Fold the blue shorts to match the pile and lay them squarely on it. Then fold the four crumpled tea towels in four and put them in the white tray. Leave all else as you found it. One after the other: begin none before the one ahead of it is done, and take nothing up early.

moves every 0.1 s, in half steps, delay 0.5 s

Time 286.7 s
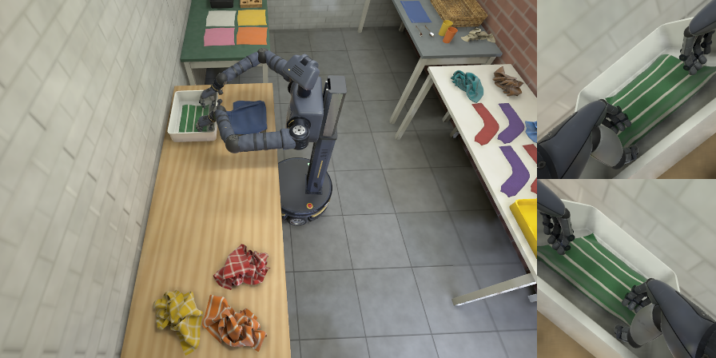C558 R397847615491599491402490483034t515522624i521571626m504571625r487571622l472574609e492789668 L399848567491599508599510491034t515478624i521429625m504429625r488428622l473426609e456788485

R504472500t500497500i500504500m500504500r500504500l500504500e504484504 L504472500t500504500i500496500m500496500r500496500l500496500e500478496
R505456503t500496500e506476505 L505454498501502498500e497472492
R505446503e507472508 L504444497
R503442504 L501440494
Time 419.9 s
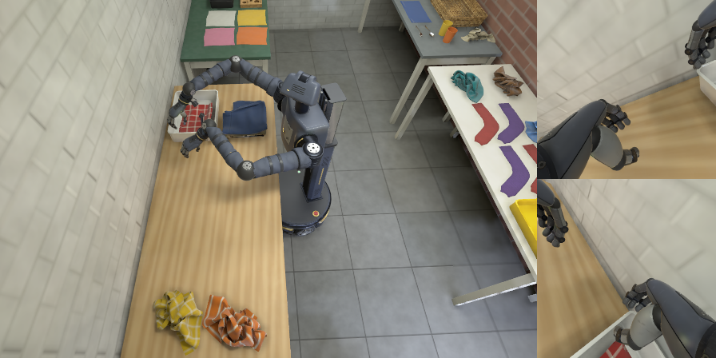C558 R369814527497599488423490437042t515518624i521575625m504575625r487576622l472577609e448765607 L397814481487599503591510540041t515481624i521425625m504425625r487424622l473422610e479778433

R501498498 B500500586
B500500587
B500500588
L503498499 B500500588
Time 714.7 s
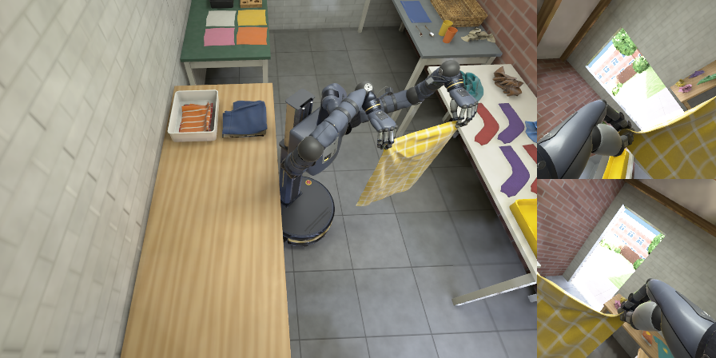C558 R615718427520587455537451421000t513545624i523552626m503553627r487547622l472549609e539709415 L691719453513586451479550584000t515456623i522446626m504445625r487452622l472449609e688757538

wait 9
B500500496
B500500486
B500500472
L497500496 B500500459
R496500496 L496500494 B500500448
B500500439
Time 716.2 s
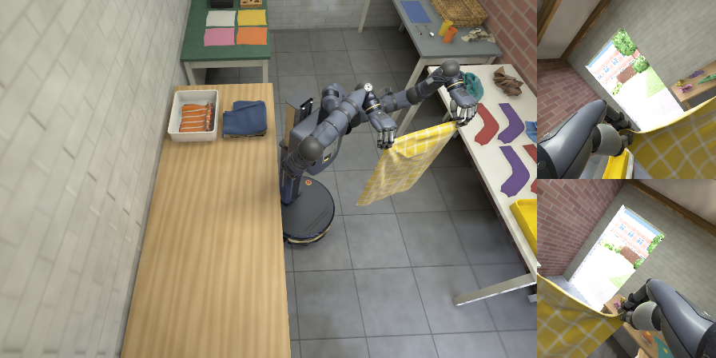C558 R614718427520587455536451421000t513545624i523552626m503553627r487547622l472549609e538709415 L691719453512586451479550584000t515456623i522446626m504445625r487452622l472449609e688757537

B500500432
L498498499 B501500426
B501500423
R498500499 B501500423
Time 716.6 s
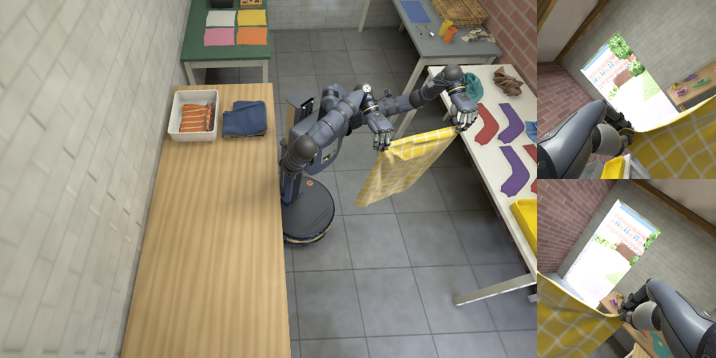C558 R608718422516587453529451418000t513545624i523552626m503553627r487547622l472549609e529709418 L686719441508586450486551585000t515456623i522446626m504445625r487452622l472449609e691757523

B500500426
B501500430
B501500437
L501500503 B501500445
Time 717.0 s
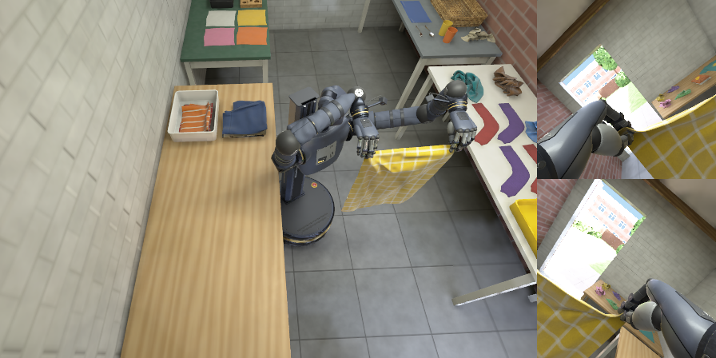C558 R590718414506587451512450414000t513545624i523552626m504553627r487547622l472549609e511709426 L671718416497586450504550586000t515456623i522446626m504445625r487452622l472449609e692757493

B501500455
B501500467
L504500502 B500500481
R504500502 B498500492
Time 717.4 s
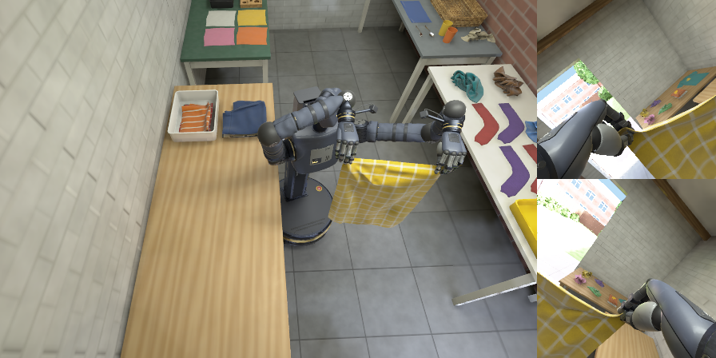C558 R568718408495587451491451414000t514545624i523552626m504553627r487547622l472549609e497709437 L647718391486586452525550583000t514456623i522446626m504445625r487452622l472449609e688757465

L504498504 B488500491
B473501482
L496496509 B462501477
R492494516 L490492515 B461501480
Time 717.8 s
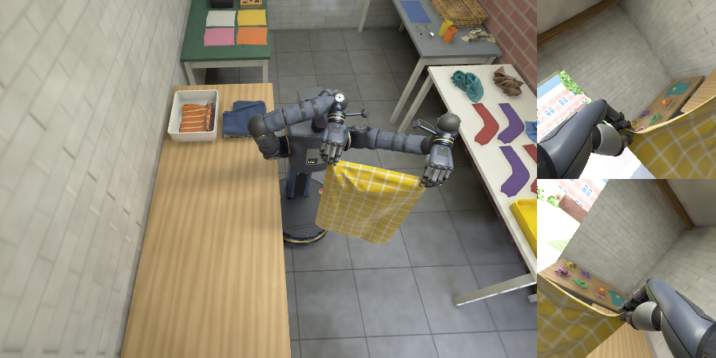C558 R558718408490587452482451415000t514545624i523552626m504553627r487547622l472549609e490709444 L635719383481586453533550580000t514456623i522446626m504445625r487452622l472449609e683757452

L497494510 B471500486
B487500494
Rt503516494i497487495m501492496 B498500496
Rt503519492i497485494m501491495 L505510480t502486494i498510495m501504498 B501500487
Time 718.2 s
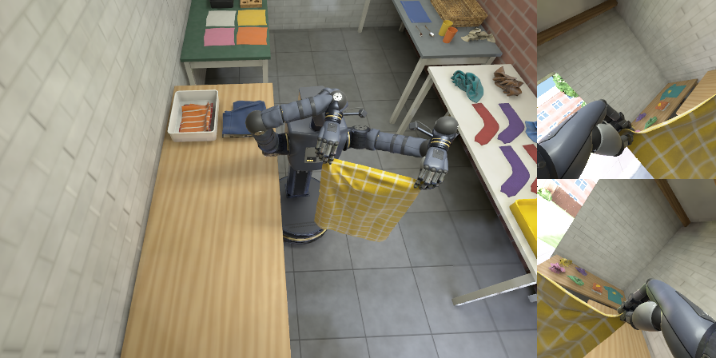C558 R553719414487587453478451416000t514545624i523552626m504553627r487547622l472549609e486709458 L629719385478587455537550578000t514456623i522446626m504445625r487452622l472449609e679757454

Rt503514494i497488495m501492496 Lt502489496i498509497m501503499 B500500475
B499500465
L493494510 B499500458
Rt503514495 Li500509496l500501500 B499500452
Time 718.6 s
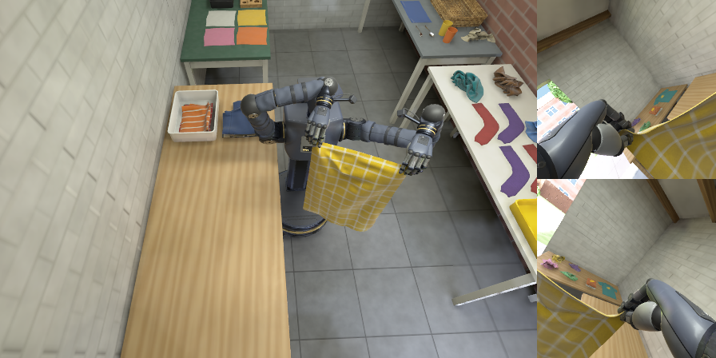C558 R549718427485587452475450417000t514545624i523552626m504553627r487547622l472549609e484709467 L623718396477586455540551576000t514456623i522446626m504445625r487452622l472449609e677757459

R501502494 L499502493m500504498 B499500445
B499500439
B498500433
L496498504 B498500428
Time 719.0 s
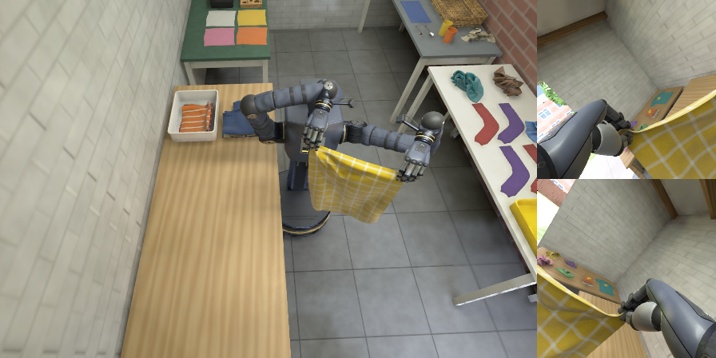C558 R542718427482587454468450419000t513545624i522552626m504553627r487547622l472549609e480709474 L614718390473586457546551573000t514456623i521446626m505445625r487452622l472449609e671757448

B498500424
B498500421
B498500419
B498500417
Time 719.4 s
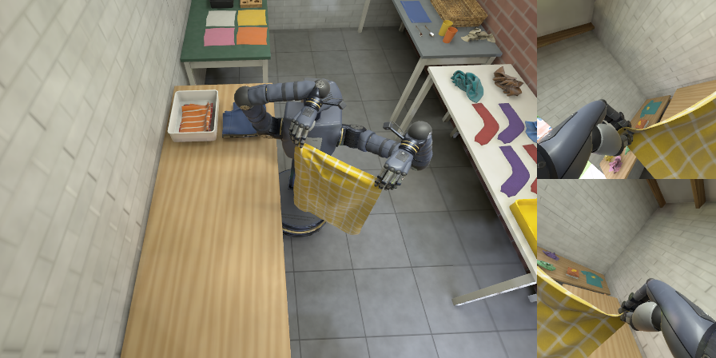C558 R524718432473587459453451427000t513545624i522553626m504553627r487547622l472549609e473709489 L587719381465586463559550563000t514456623i522446626m504445625r487452622l472450609e657757430

B498500416
R498498504500502500500 B498500417
B498500419
B498500421
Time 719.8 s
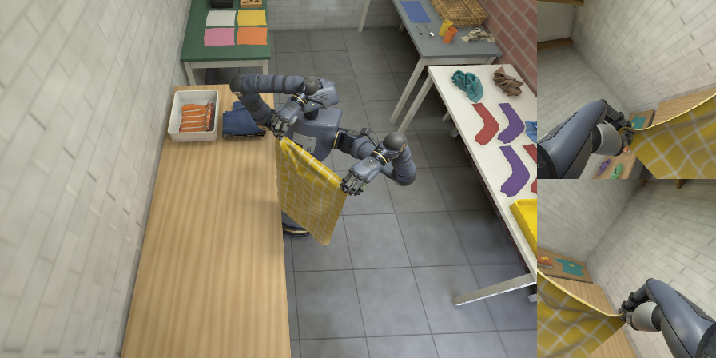C558 R507718441465587465439451438000t513545624i521553626m504553627r487547622l472549609e469709511 L559719379459586471571550550000t514456623i522446626m504445625r487452622l472450609e633757410

B498500424
B498500429
B498500434
R503500499 B499500440
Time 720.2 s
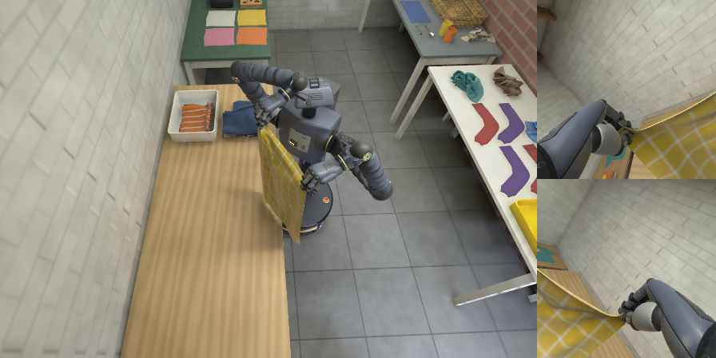C558 R490718457458587475425451455000t513545624i521553626m504553627r487547622l472549609e470709533 L524719384453586482581550531000t514456623i522447626m504445625r487452622l472450609e604757395

B499500446
L503500499 B499500453
B499500461
B499500470
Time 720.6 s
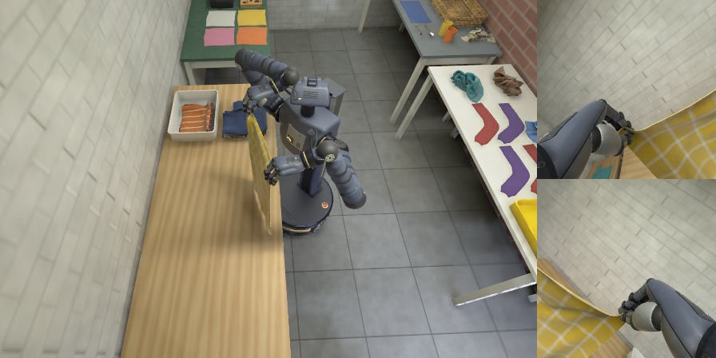C558 R477718476453587486417451475000t513545624i521553626m504553627r487547622l472549609e475709553 L493719397450586494586550510000t513456623i522447625m504445625r487452622l472450609e577757389

B499500478
R501500498 L504500497 B500500487
R501500498500498500500
hold
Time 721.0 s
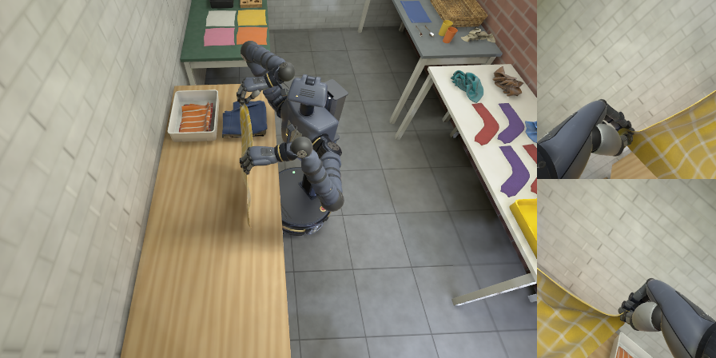C558 R472718488451587493414451487000t513545624i521553626m504553627r487547622l472549609e481709564 L476719408450586501586550498000t513456623i522447625m504445625r487452622l472450609e558757388

hold
hold
hold
hold
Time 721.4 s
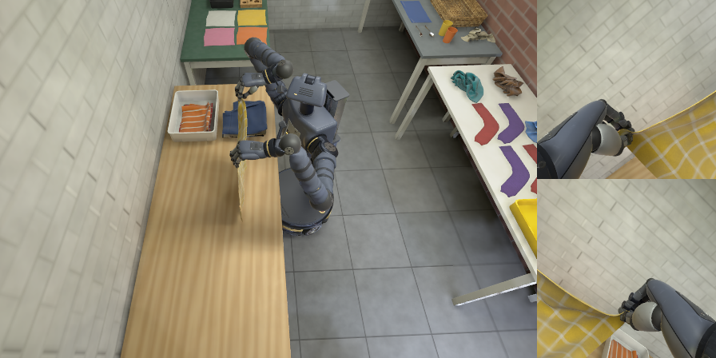C558 R470718492451587495414451491000t513545624i521553626m504553627r487547622l472549609e483709568 L471719411450586503586550494000t513456623i522447625m504445625r487452622l472450609e552757388

hold
hold
hold
hold
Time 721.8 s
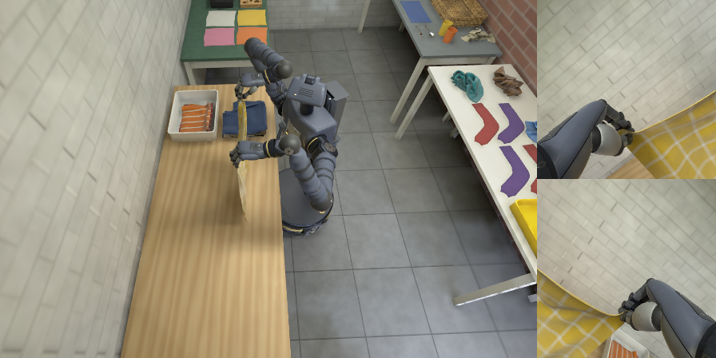C558 R470718492451587495414451490000t513545624i521553626m504553627r487547622l472549609e483709568 L472719411450586503586550494000t513456623i522447625m504445625r487452622l472450609e552757388

hold
hold
hold
hold
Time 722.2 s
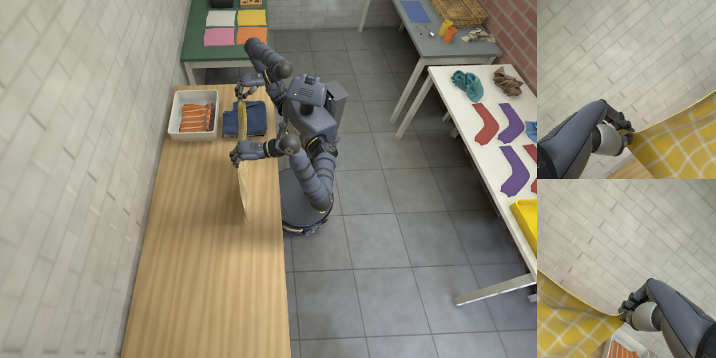C558 R470718492451587495414451490000t513545624i521553626m504553627r487547622l472549609e483709568 L472719411450586503586550494000t513456623i522447625m504445625r487452622l472450609e553757388

hold
hold
hold
hold
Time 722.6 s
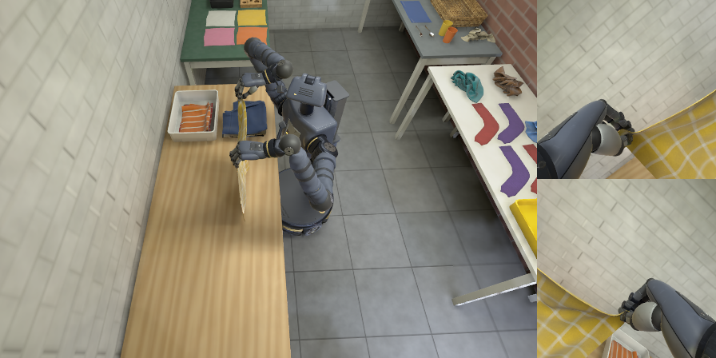C558 R470718492451587495414451490000t513545624i521553626m504553627r487547622l472549609e483709568 L472719411450586503586550494000t513456623i522447625m504445625r487452622l472450609e553757388

hold
hold
hold
hold
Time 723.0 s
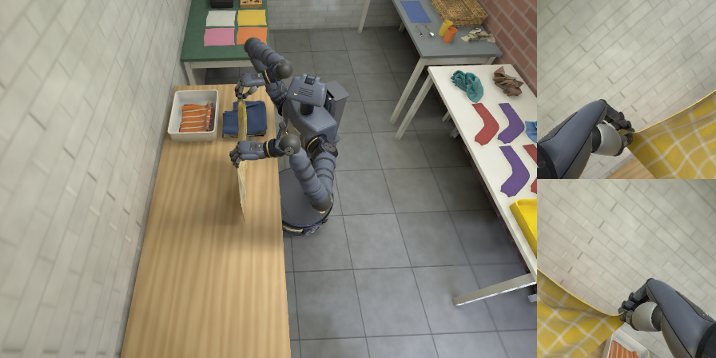C558 R470718492451587495414451490000t513545624i521553626m504553627r487547622l472549609e483709568 L472719411450586503586550494000t513456623i522447625m504445625r487452622l472450609e553757388

hold
hold
hold
hold
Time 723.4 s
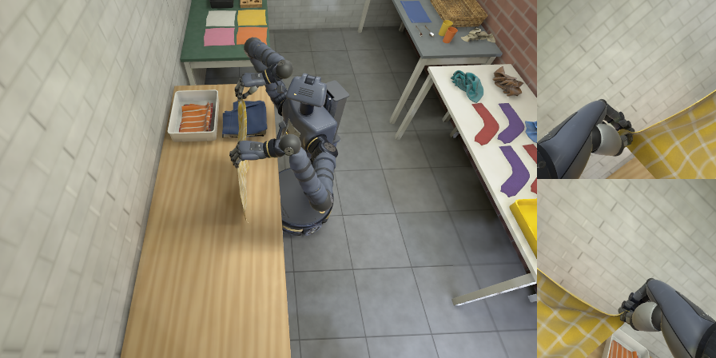C558 R470718492451587495414451490000t513545624i521553626m504553627r487547622l472549609e483709568 L472719411450586503586550494000t513456623i522447625m504445625r487452622l472450609e553757388

hold
hold
hold
hold
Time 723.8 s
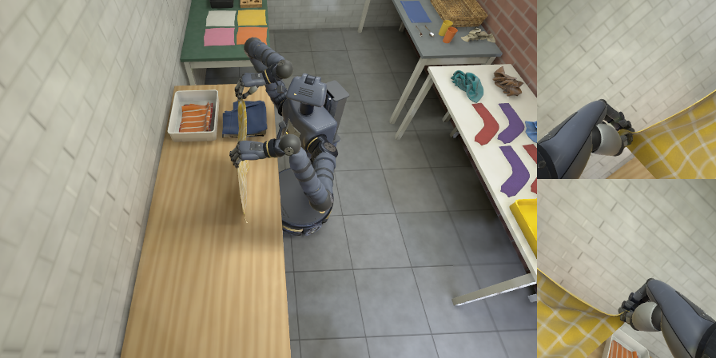C558 R470718492451587495414451490000t513545624i521553626m504553627r487547622l472549609e483709568 L472719411450586503586550494000t513456623i522447625m504445625r487452622l472450609e553757388

hold
R493508501 L493510501
R485516504 L482522500
R471526504 L468534502500502500500
R461532503499502502500 L457540501
R450532502 L448538501
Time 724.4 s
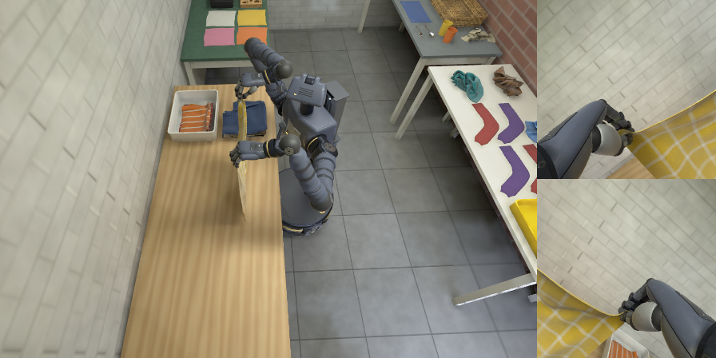C558 R470718492451587495414451490000t513545624i521553626m504553627r487547622l472549609e483709568 L472719411450586503586550494000t513456623i522447625m504445625r487452622l472450609e553757388

R445528502 L444532501
R444526501 L444526501
R441526502 L444524501500500500500
R444526501e474520516 L444524501
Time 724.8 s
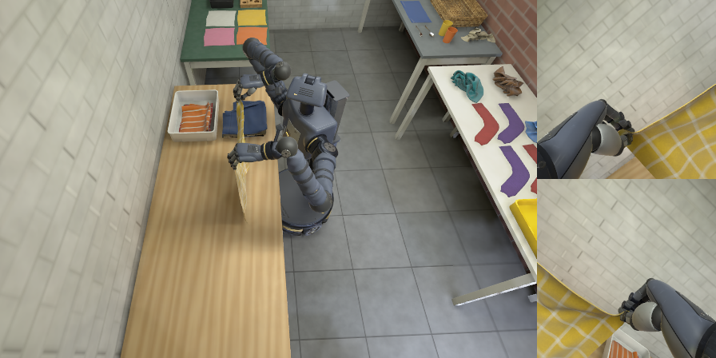C558 R466722492451587495414450490000t513545624i521553626m504553627r487547622l472549609e478712569 L467724411450586504586550493000t513456623i522447625m504445625r487452622l472450609e551761387

R444526501e477520515 L442526500
R446528500e473520513 L445530502
R446534500e471522513 L448534501
R449538499 L449538499
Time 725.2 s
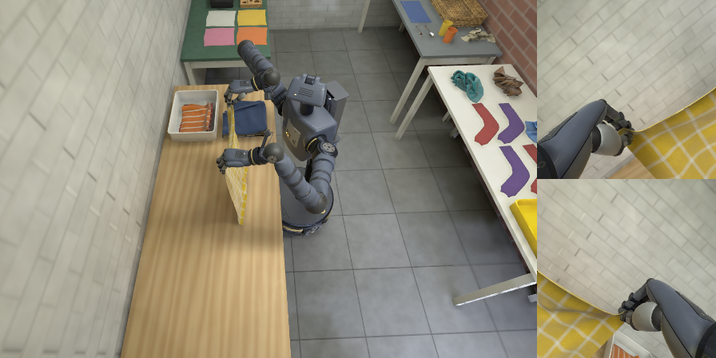C558 R454729492450587495414450491000t513545624i521553626m504553627r487547622l472549609e471716572 L455731411450586504586550493000t513456623i522447625m504445625r487452622l472450609e545764388

R451540500 L451540500
R453542501 L453542499
R454544502 L455544500
R457544501 L457544501e482516505
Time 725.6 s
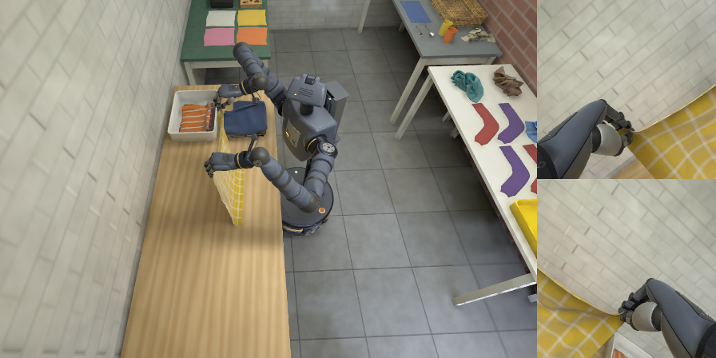C558 R442735492450587495414450490000t513545624i521553626m504553627r487547622l472549609e466720574 L443737411450587504586550493000t513456623i522447625m504445625r487452622l472450609e539766389

R457546501 L457544501e484514505
R457546501 L457546501
R455546500e481524506 L455546500
R455544500e483520507 L455544500
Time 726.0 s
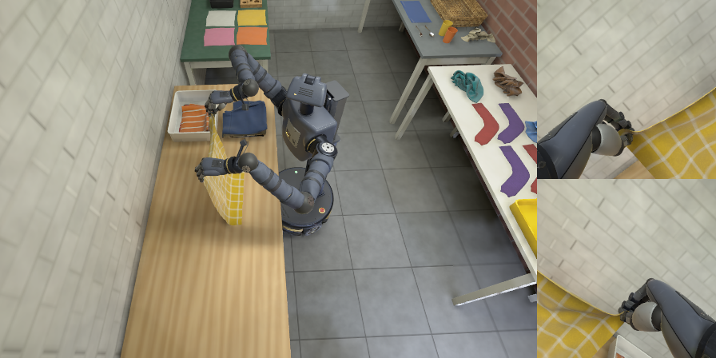C558 R432744492450587495414450491000t513545624i521553626m504553627r487547622l472549609e460726576 L432746411450587504586550493000t513456623i522447625m504445625r487452622l472450609e534770391

R457546501e481522506 L457546501
R459548502e480526504 L460546500
R460546500e482526505 L458546499
R460546500e483526503 L458548499
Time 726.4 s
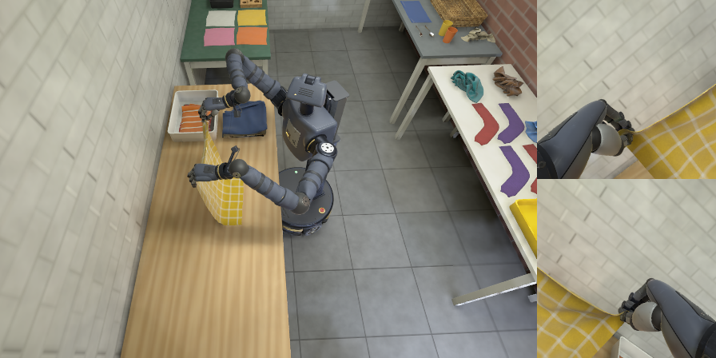C558 R421755492450587495414450491000t513545624i521553626m504553627r487547622l472549609e455732577 L422757411450587504586550493000t513456623i522447625m504445625r487452622l472450609e530774392

R458548499e483526503 L459548502
R458548499 L460548500
R459546502 L458548499
R459546502 L458546499
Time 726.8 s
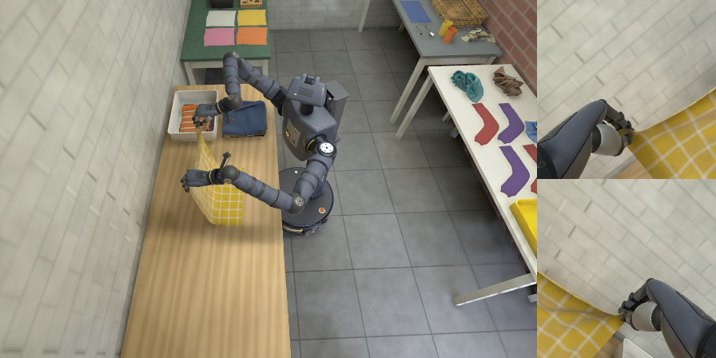C558 R413764492450587495414450491000t513545624i521553626m504553627r487547622l472549609e451737578 L414765411450587504586550493000t513456623i522447625m504445625r487452622l472450609e525778394

R457548501 L459546502
R457548501 L459546502
R460546500e487522498 L458548499
R460546500e488520496 L458546499
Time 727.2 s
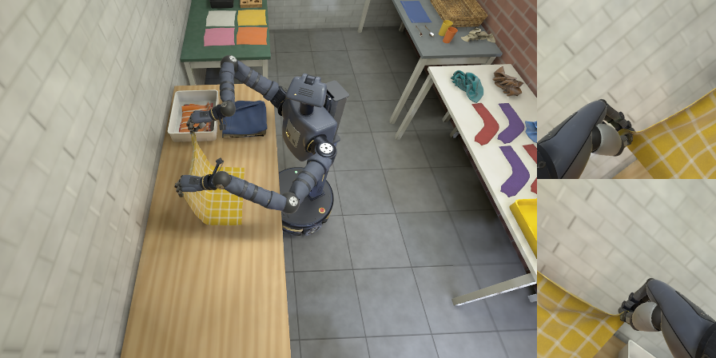C558 R403775492450587495414450490000t513545624i521553626m504553627r487547622l472549609e448743578 L403777411450587504586550493000t513456623i522447625m504445625r487452622l472450609e519782398

R460548500e488524496 L460548500
R457548501e487526494 L459548502
R460546500e488526496 L459546502
R469536500e491520496 L466536501
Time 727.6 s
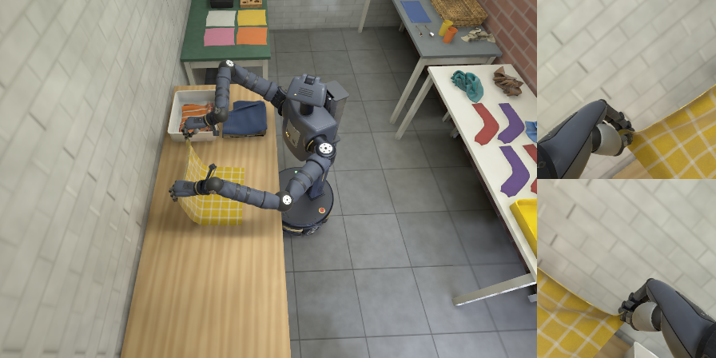C558 R395784492450587495414450491000t513545624i521553626m504553627r487547622l472549609e444748578 L395786411450587504586550493000t513456623i522447625m504445625r487452622l472450609e513786403

R478526500 L478526500
R489512499 L489512499
hold
hold
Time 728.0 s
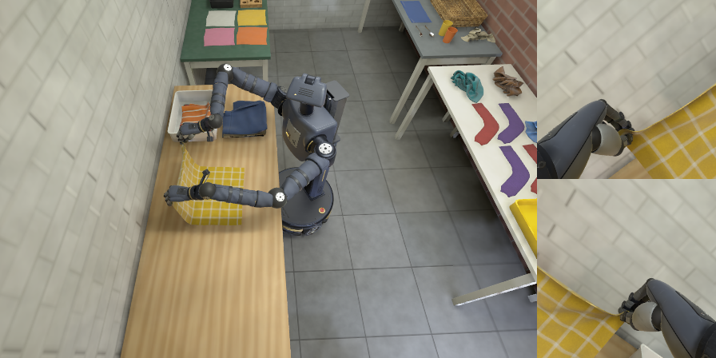C558 R386794492450587495414450491000t513545624i521553626m504553627r487547622l472549609e442754577 L386796411450587504586550493000t513455623i522447625m504445625r487452622l472450609e506789410

R502500501
hold
hold
L500498500
